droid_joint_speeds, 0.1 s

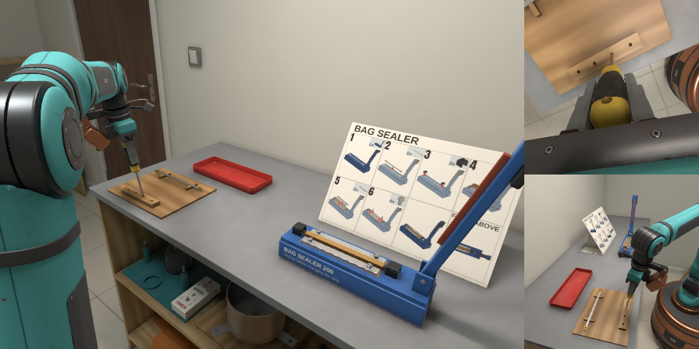R joints -35 7 90 -7 79 -114, 637 377 158, 12 -6 -99, -50 -87 -1, 31. Base. Camera -42 -281 518, 85 32 -42, 36 -93 2

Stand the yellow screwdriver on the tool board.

[0.00, 0.00, 0.00, 0.00, 0.00, 0.00, 0.47, 0.000, 0.000, 0.00]
